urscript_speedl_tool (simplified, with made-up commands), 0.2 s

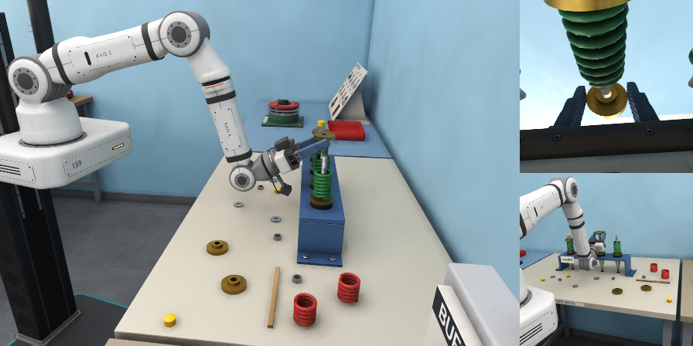R 158 279 894, 88 -46 -11, 13 1 99, 51. Base. Camera 507, 0 38 92, 100 -1 0

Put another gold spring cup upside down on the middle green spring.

speedl(in_tool([0.030, 0.000, -0.009, 0.00, 0.00, 0.00]), a=5)
rq_move(171)
set_base([0.000, 0.000, 0.00])
